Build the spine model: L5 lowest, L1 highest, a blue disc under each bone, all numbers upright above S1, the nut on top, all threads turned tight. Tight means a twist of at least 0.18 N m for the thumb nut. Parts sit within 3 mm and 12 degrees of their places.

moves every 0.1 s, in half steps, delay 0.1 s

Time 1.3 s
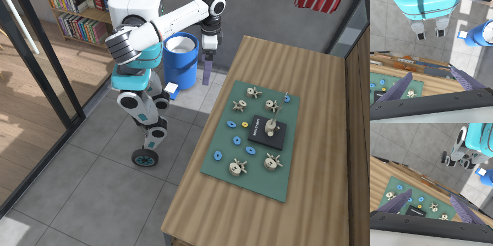C552 R526655434500600500504500600128e460605401 L535658519500600500504500600128e521597592

hold
B500500498
B500500493
B500500486
B500500478
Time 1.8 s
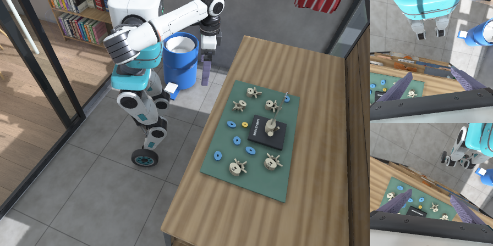C552 R524655433500600500505500600128e459605401 L535658517500600500505500600128e522597592

B500500471
R498500498 L500500498 B500500465
B500500458
B500500452
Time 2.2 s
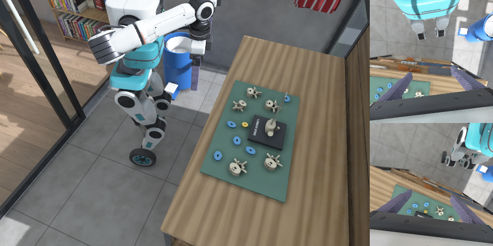C552 R515655426500600500514500599128e448605400 L533658509500600500514500599128e526597585

B500500446
B500500441
B500500436
B500500432
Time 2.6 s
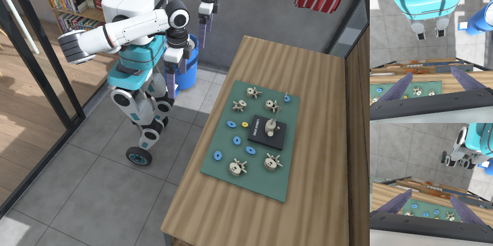C552 R496655415500600500531500595128e427605401 L528658494500600500531500595128e534597570

B500500428
R498500498 B500500424
B500500421
L498500498 B500500419
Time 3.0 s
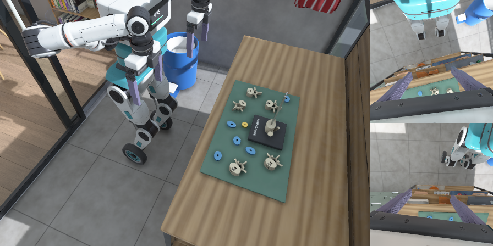C552 R469655406500600500551500586128e399605407 L518658475500600500551500586128e541597550

B500500418
B500500417
B500500416
B500500416
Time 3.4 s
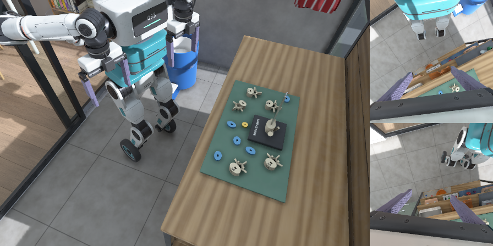C552 R437655403500600500571500570128e370605422 L502658458500600500571500571128e542597525

B500500417
B500500419
B500500421
B500500424
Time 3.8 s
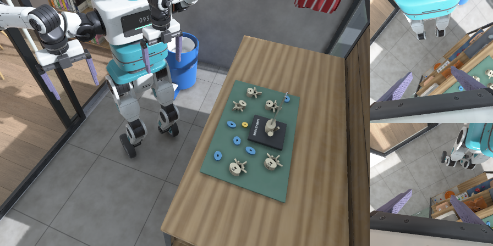C552 R406655408500600500586500550128e345605443 L482658446500600500586500551128e538597500

B500500427
B500500431
R502500500 L502500500 B500500435
B500500440
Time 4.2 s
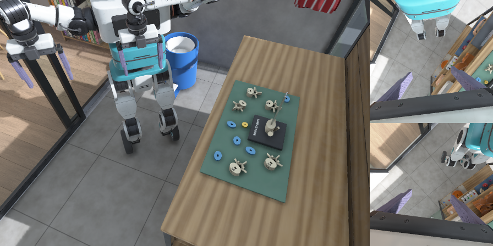C552 R380655419500600500595500531128e328605467 L463658439500600500595500531128e528597479

B500500445
B500500451
B500500457
B500500464
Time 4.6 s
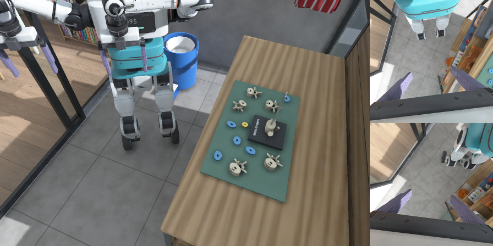C552 R363655431500600500599500515128e320605487 L448658437500600500599500515128e519597466

R502500500 B500500470
B500500477
L502500500 B500500484
R502500498 B500500491
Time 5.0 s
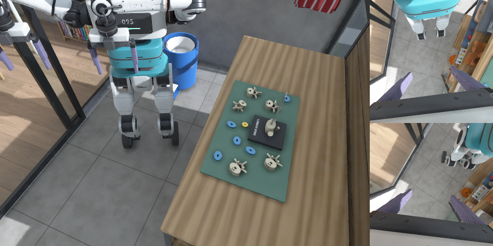C552 R355655438500600500600500506128e316605499 L440658437500600500600500507128e512597459

B502500497
B508500500
R500500500 B518500501
B528500501
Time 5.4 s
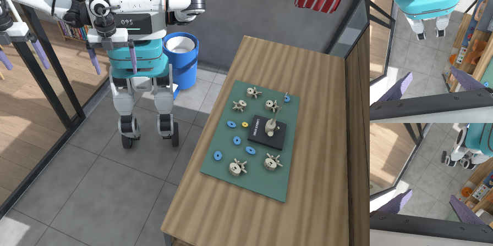C552 R355655437500600500600500505128e316605499 L440658435500600500600500506128e511597456

L501502496 B537500500
B545500500
B553500500
B559500500
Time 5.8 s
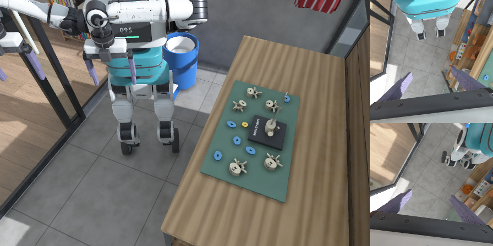C552 R356655419500600500600500506128e317605484 L441658418500600500600500506128e513597441

B563500500
B566500501
B568500501
L500500500 B568500500
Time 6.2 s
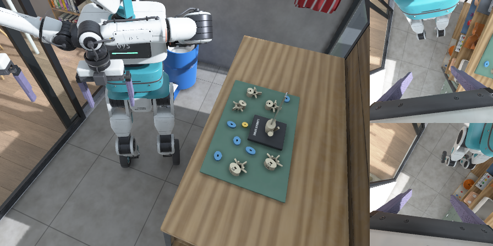C552 R357655391500600500600500506128e318605457 L443658390500600500600500506128e514597414

B566500500
B564500500
B560500500
B554500500
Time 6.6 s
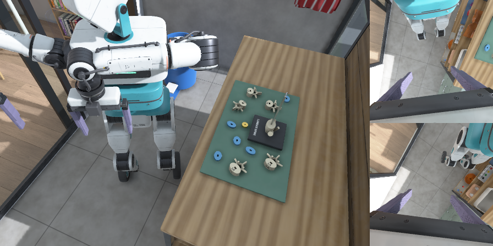C552 R359655362500600500600500506128e320605428 L444658361500600500600500506128e516597385

B547500501
B540500501
B531500500
B522500500
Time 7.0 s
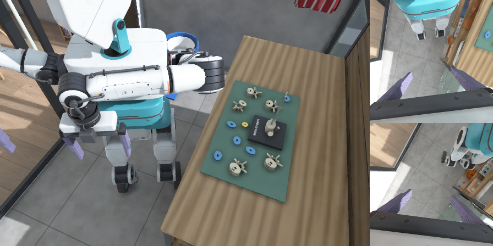C552 R360655342500600500600500506128e321605406 L446658341500600500600500506128e517597364

B512500500
B504500502
B499500509
B499500519
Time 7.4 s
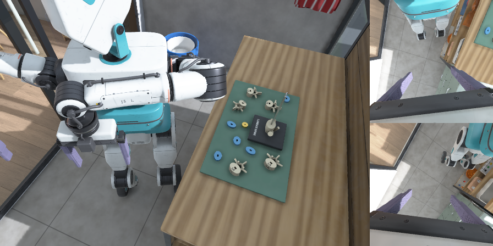C552 R361655337500600500600500506128e322604400 L446658336500600500600500507128e518597358

B500500530
B501500540
R502500498 L502500500 B501500550
B500500558
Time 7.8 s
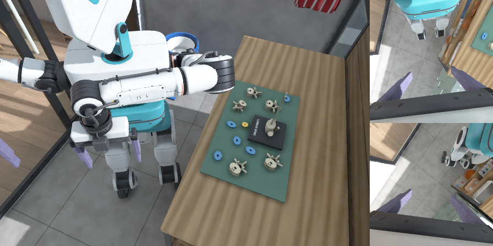C552 R371655329500600500599500516128e325605389 L455658337500600500599500516128e524597364

R502500500 B500500565
R502500500 L502500500 B500500570
R502500500 B500500575
B500500578
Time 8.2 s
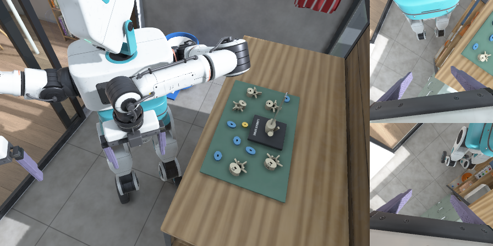C552 R393655315500600500593500536128e335604366 L474658340500600500593500536128e535597380

L500500502 B500500579
B500500578
R500500500 B500500577
B500500574
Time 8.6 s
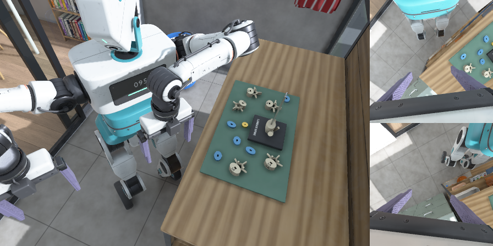C552 R422655306500600500582500557128e354604341 L495658349500600500582500557128e545597402

B500500569
B500500563
B500500556
R498500500 B500500548
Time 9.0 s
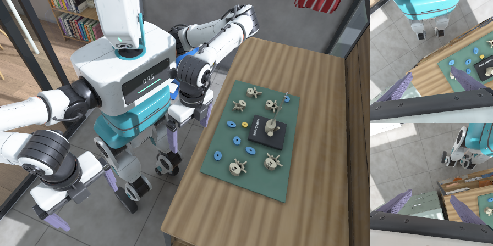C552 R448655303500600500569500572128e375604323 L510658360500600500569500573128e548597423

B500500538
L498500498 B500500528
R498500498 B500500517
B500500507
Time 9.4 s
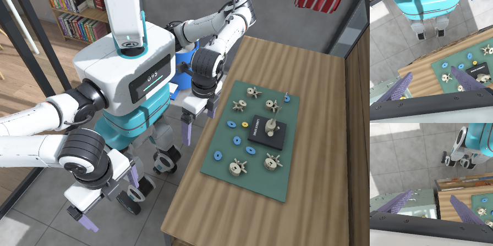C552 R461655304500600500561500579128e388604315 L517658367500600500561500580128e548597435

L500500498
hold
L500500500
hold
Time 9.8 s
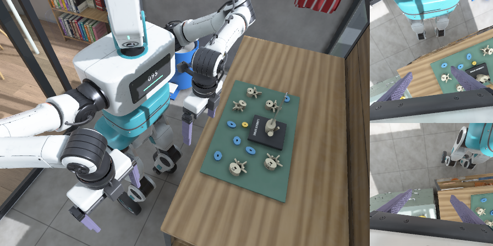C552 R461655304500600500560500580128e389604314 L518658368500600500560500580128e548597436

hold
L513524503497494495460
L528550508491486488460
L546578514487478480460
L557598518484472475460
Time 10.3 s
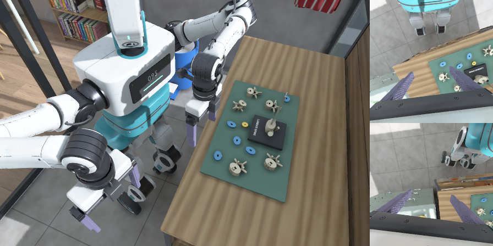C552 R462655303500600500560500580128e389604314 L522666369507600496554500584107e550598438

L562608521485470471470e509502514
L562608521487470470500e499502496
L558608520490472472500e497512478
L551608519490474474500e496524462
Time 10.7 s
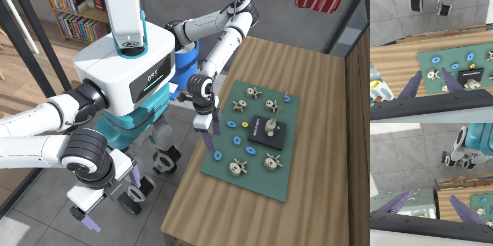C552 R461655304500600500560500580128e389604314 L535689373529595490534500594066e552599441

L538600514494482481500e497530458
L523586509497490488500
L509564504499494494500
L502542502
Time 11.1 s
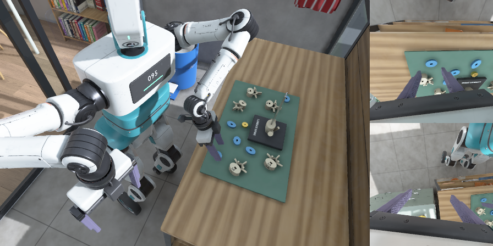C552 R462655304500600500560500580128e389604314 L542710376542590490523500597066e552606432

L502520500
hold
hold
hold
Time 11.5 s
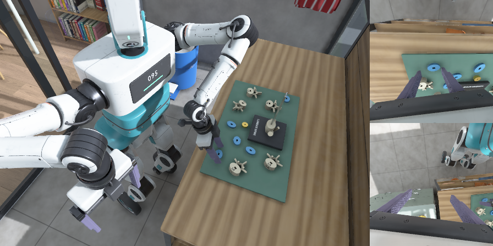C552 R462655304500600500560500580128e389604314 L543714376543590490522500598066e552609429

hold
hold
L504468509
L514442524
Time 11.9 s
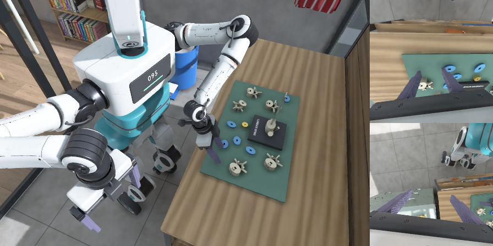C552 R462655303500600500560500580128e389604314 L543713376542590491522500597066e552609430

L531452555500502500500e518460572
L544480576e525472585
L536510562500502500500
L518528533
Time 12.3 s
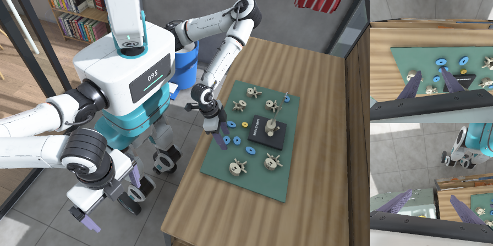C552 R462655304500600500560500580128e389604314 L550705388542590489523501597066e556602444

L507522511
hold
L500500500
hold
L501502504
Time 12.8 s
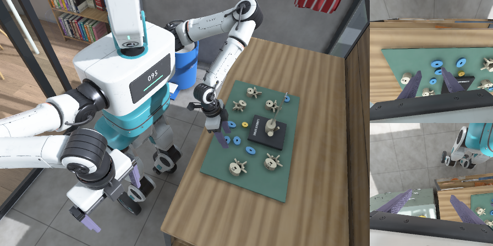C552 R462655304500600500560500580128e389604314 L551709390542590489524500597066e558604447

L513516520500502500500
L520530534500506500500e526526533
L514542528e530546524
L505546511e520546500
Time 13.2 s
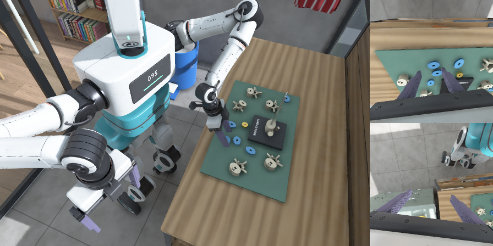C552 R461655303500600500560500580128e389604314 L553712394542590489526500597066e561606450

L500530500
hold
hold
hold
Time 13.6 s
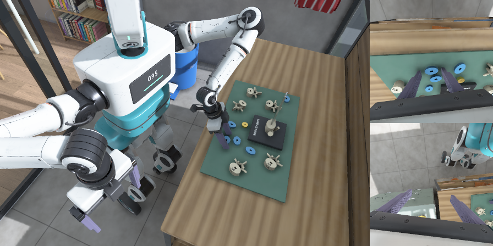C552 R462655303500600500560500580128e389604314 L554718396542590488526500596066e564612450

L500500500500500500472
hold
hold
hold
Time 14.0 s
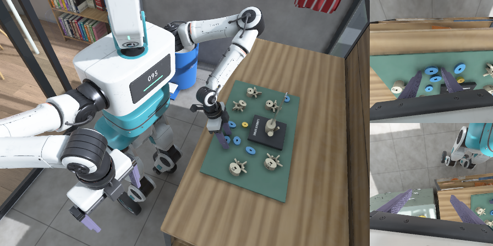C552 R462655304500600500560500580128e389604314 L554718396542590488526500596054e564612450

hold
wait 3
L502472500
L506440501
L519408504500502500500
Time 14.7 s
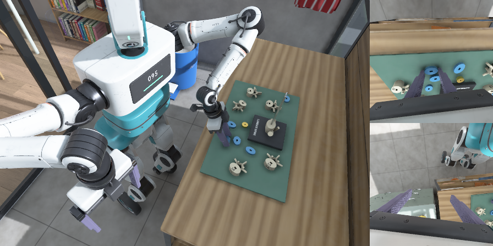C552 R462655303500600500560500580128e389604314 L554716396542590488526500596045e563611451

L534388507500504500500e483442580
L545380510500504500500e481448588
L550380511502504500500e480462584
L552382511502504500500e480474574
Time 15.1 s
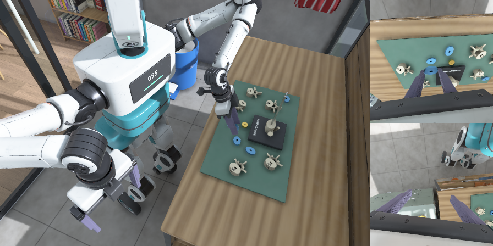C552 R462655304500600500560500580128e389604314 L561693397542590487529501596045e560600468

L554380510500504498500e482484564
L558384512500506498500e484488555
L565390514502506500500e485492542
L578402517502506500500e491500533
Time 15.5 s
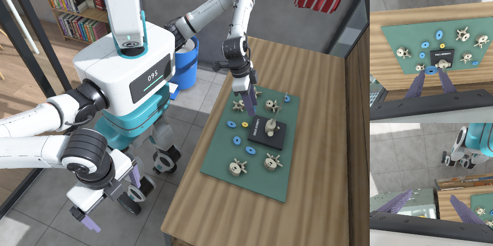C552 R462655304500600500560500580128e389604314 L572667399541590485532501595045e557596483

L591418521e498506527
L596446524500504498500e504512520
L589474523500504498500e507516515
L568494520e506514509
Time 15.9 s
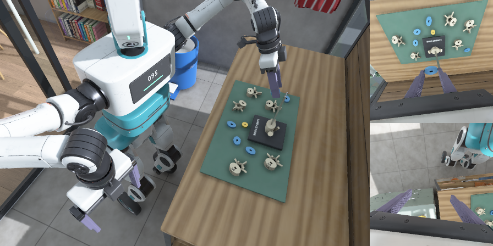C552 R462655304500600500560500580128e389604314 L591650404540590484536501593045e556597489

L546502512502502498500
L522502505
L506500501500500498500
L500500500
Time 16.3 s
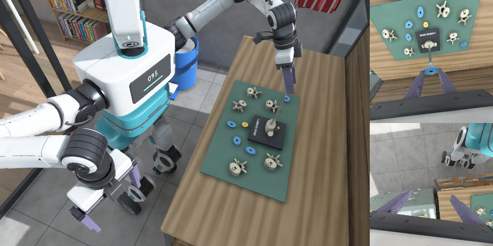C552 R462655304500600500560500580128e389605314 L602649407540590484538500593045e557600490

hold
L500502500500500500507
L500516498
L498530498
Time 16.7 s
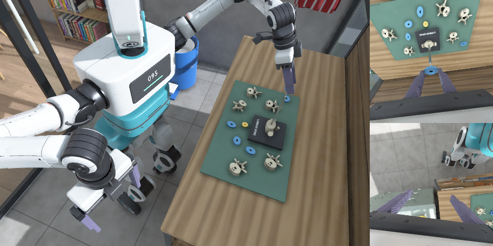C552 R462655304500600500560500580128e389604314 L602649407541590483537500593045e557600490

L498532500
L500528500
L500526500
L500528500
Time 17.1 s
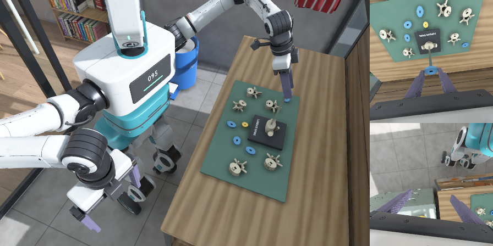C552 R462655304500600500560500580128e389604314 L601655407541590484537500593045e558602491

L500544500
L500564500e509514502
L500582498e511520502
L500594498
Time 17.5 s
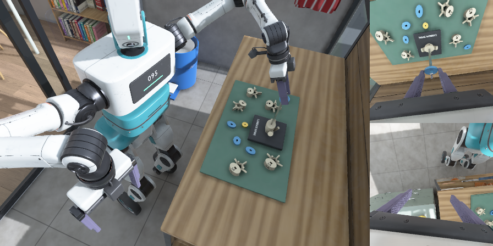C552 R462655304500600500560500580128e389604314 L601665407541590484537500593045e560605491

L498602498e524550497
L500602498
L500596498
L498584498
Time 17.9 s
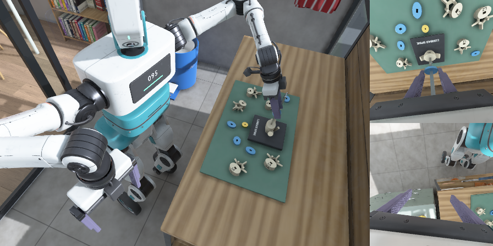C552 R462655304500600500560500580128e389604314 L602687407541590484537500593045e564614491

L498562498e514538497
L500538498500500500521e510532500
L500518498e504514501
hold
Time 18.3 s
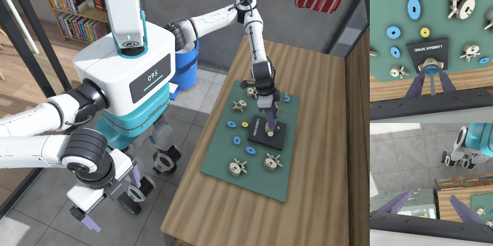C552 R462655304500600500560500580128e389604314 L601701407541590484537499593045e567621490

hold
hold
hold
hold
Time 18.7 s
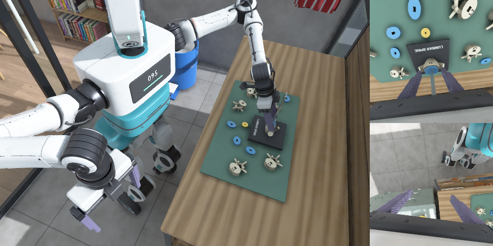C552 R462655304500600500560500580128e389604314 L601701406541590484537500593066e567621490

L476486510
L448474514500496500506
L423470487498482500500
L413478450500466500500e507458404
